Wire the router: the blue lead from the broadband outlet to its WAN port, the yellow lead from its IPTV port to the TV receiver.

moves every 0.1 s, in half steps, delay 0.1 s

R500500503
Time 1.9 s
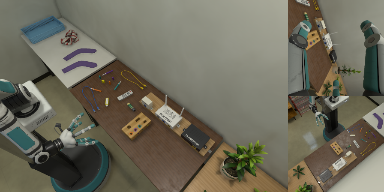C553 R410718363568532566573467440158t500410647i585472647m553573647r447573647l415472647e348602351

R512504517499500504500t500504500i496501500m498497500r502497500l504501500
R530510540498500509500t500507500i493502500m496494500r504494500l507502500
R548514562496502515500t500510500i491503500m494492500r506492500l509503500
R559518576492506519500t500510500i491503500m494492500r506492500l509503500
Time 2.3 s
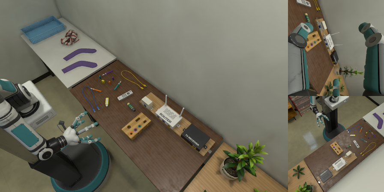C553 R414719368567536565574470440152t500416647i580474647m549568647r451568647l420474647e350602353

R563518582491510524500t500508500i491503500m494492500r506492500l509503500
R563520584489516527500t500506500i490503500m494492500r506492500l510503500
R561518580489520527500t500505500i490504500m494491500r506491500l510504500
R558518578491522526500t500506500i490504500m494491500r506491500l510504500
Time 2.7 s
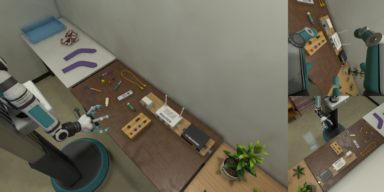C553 R428724385564552557574479436128t500427647i568478647m542558647r458558647l432478647e355598368

R556516574493526525500t500507500i490503500m494491500r506491500l510503500
R556516571494528523500t500507500i489503500m493491500r507491500l511503500
R553516568495528522500t500508500i490503500m494492500r506492500l510503500
R551516564499530520500t500508500i496501500m497497500r503497500l504501500
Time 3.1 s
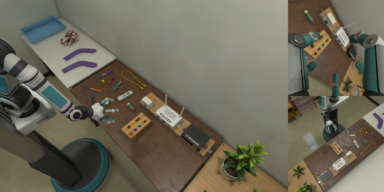C553 R440729400562566542563489423104t500435647i555482647m534547647r466547647l445482647e358596383

R551514564499530520500t500509500i497501500m498497500r502497500l503501500
R551516564496528520500t500499500m499499500r501499500
R550518566489522520500t500506499i485505497m491488497r509488497l515505497
R550518566479514519500t500502500i499500500m500499500r500499500l501500500
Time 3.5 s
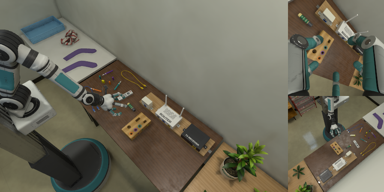C553 R451733414559576527547495412094t500442647i551483647m531543647r469543647l449483647e362597393

R546516561472506519500t500505500
R543514555469498516500t500502500i506498501m504505501l494498501
R544518557469500513500
R550528562471504513500
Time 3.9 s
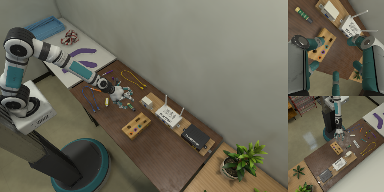C553 R461737427549587508545483412089t500447647i550484647m531542647r469542647l450484647e369602404

R549532560480510512500
R539534550491512508500
R524524530496508505500
R508508509499504502500
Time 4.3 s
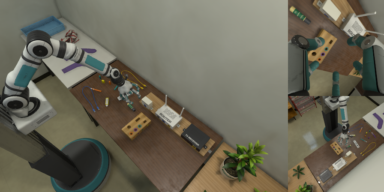C553 R471745439542591494541475412090t500447647i550483647m531543647r469542647l450483647e378613416

R500498500
hold
hold
hold
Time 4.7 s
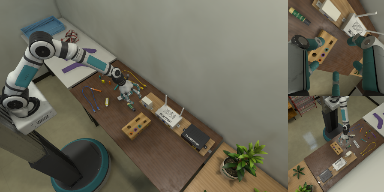C553 R471745439541591493540475412090t500447647i550483647m531543647r469542647l450483647e380615417

R498498499
R497496497
hold
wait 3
R500504497e502508501
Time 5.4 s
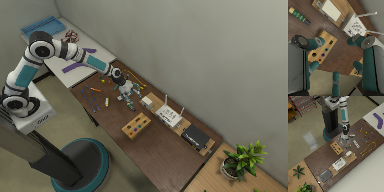C553 R471745439541591493540475412090t500447647i550483647m531543647r469542647l450483647e380614417

R500516497e502518501
R498528499e500530500
R498536499e500538500
R498544499e502544501
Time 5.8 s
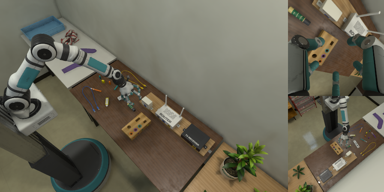C553 R471750439541591493540475412090t500447647i550483647m531543647r469542647l450483647e380618417

R498548499e504548501
R498548499e503548503
R498542499e502544501
R498538499e500542500
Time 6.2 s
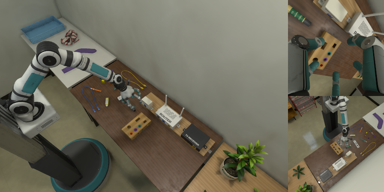C553 R471761439541591493540475412090t500447647i550483647m531543647r469542647l450483647e381628417

R498540499e500542500
R498542499e502544501
R498538499e500542500
R498538499e500542500
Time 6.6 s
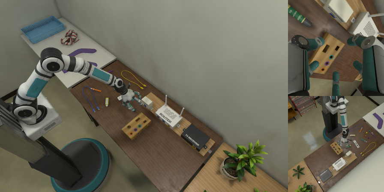C553 R471770439541591493540475412090t500447647i550483647m531543647r469542647l450483647e381637417

R498540499e500542500
R498542499e502544501
R498540499e500542500
R498538499e500542500
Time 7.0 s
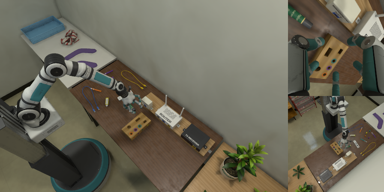C553 R471779439541591493540475412090t500447647i550483647m531543647r469542647l450483647e381646417

R498538499e500542500
R498538499e500542500
R498538499e500542500
R498540499e500542500
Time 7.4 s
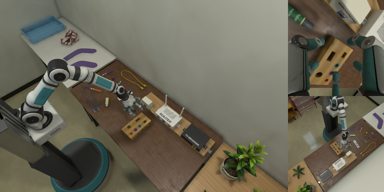C553 R471788439541591493540475412090t500447647i550483647m531543647r469542647l450483647e381655417

R498536499e500540500
R498528499e496536499
R498516499e496524499
hold
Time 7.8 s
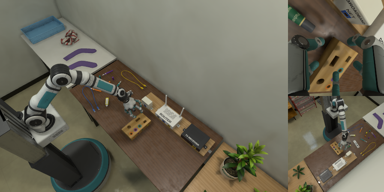C553 R471795439541591493540475412090t500447647i550483647m531543647r469542647l450483647e380663417

hold
hold
hold
hold
R491518467
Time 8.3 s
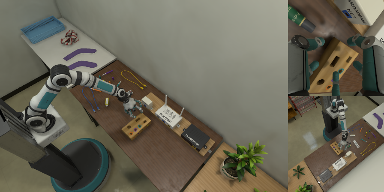C553 R471795439541591493540475412090t500447647i550483647m531543647r469542647l450483647e380664417

R485536439501500498500
R489538450
R500528477
R518516478
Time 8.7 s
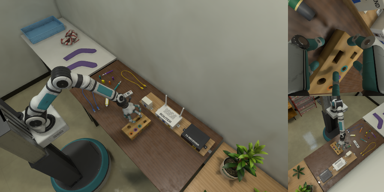C553 R469801431542591494540475412090t500447647i550483647m531543647r469542647l450483647e382665414

R529504467
R532498464
R528496469l501504500
R520500478l502511500
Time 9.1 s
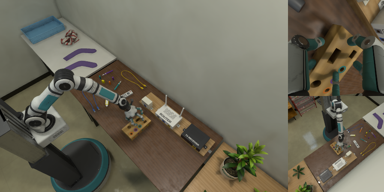C553 R474803426541591494540476412090t500447647i550483647m531543647r469542647l448474646e385668411

Rl503512500
R500496497l504513500
R495490503l504514500
R493478505l505511500
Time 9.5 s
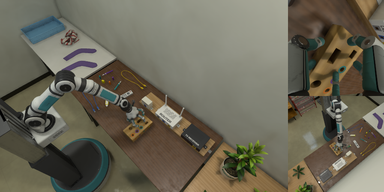C553 R476803424541591494539476411090t500447647i550483647m531543647r469542647l448477646e386669410

R493466505l504511500
R493454505
R493452505l503508499
R495468503l500498500
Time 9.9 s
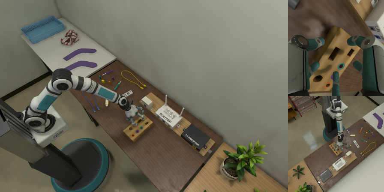C553 R475797425542591494540475412090t500447647i550483647m531543647r469542647l451488647e382665410

R497488500l499494500
Rl498494500
Rl498496500
R494496501500502500500t500502500i498501500m499499500r502499500l502499500
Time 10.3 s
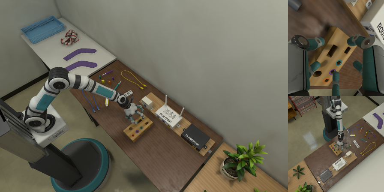C553 R474793425542591494540475412090t500447647i550483647m531543647r469542647l451485646e380663410

R477484512503510503500t500505500i495502500m497496500r504496500l506501500
R458472523506520502500t500508500i492503500m495493500r505493500l509503500
R445472530507528503500t500510500i490503500m493491500r506491500l511504500
R439480530509532505500t500511500i489504500m493491500r507491500l511504500
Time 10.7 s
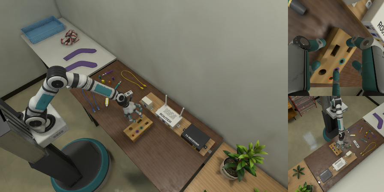C553 R470790428541591492533478408081t500452647i546485647m529539647r472539647l455485647e377660411

R445488530511534506500t500511500i489504500m493491500r507491500l511504500
R450492527511536506500t500511500i489504500m493491500r507491500l511503500
R453496523510536503500t500511500i489503500m493490500r507490500l511503500
R455496523509536502500t500511500m493491500l505501500
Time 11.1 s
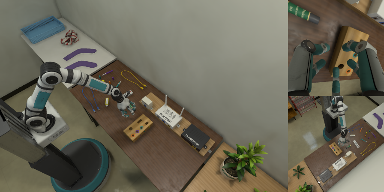C553 R458788434535593489510485402053t500466647i533490647m521528647r480528647l468490647e371656414

R460498521509536502500t500505500i494502500m497495500r504495500l505502500
R462498521509536502500t500501499i497501499m498498499r502497499l502501499
R461498520509536502500t500504498i492503497m496494497r505493497l508503497
R461498520507536501500t500502500i498501500m499498500r501498500l501500500
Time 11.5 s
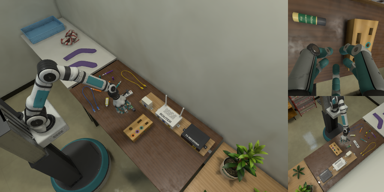C553 R449787439531594487483492402035t500475647i525492647m515521647r485521647l475492647e367654416

R464500519507536501500t500501500i498501499m499498499r501498499l501500500
R465500518506536499500t500504498i493502497m496494497r504494497l506502498
R465500518506538499500t500500501i501500501m501501501r499501501l500500501
R463498517506538499500
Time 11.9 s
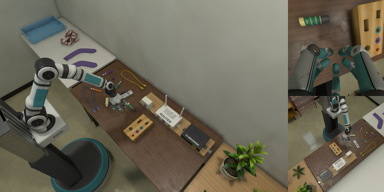C553 R441787443527595484458497410026t500478645i520494645m512517645r488516645l479493645e365653419

R465498518506536499500r497504502
R465500518504536498500t500499500
R465500518504536498500
R466500516504536498500
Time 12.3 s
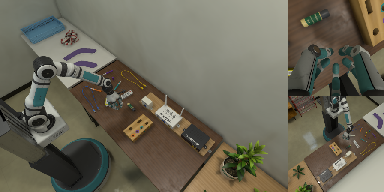C553 R434787448523595480434500425030t500477647i522493647m514519647r486519647l478493647e362653421

R468498518503536497500
R466500516503538497500
R465500518501538496500
R465500518501536496500
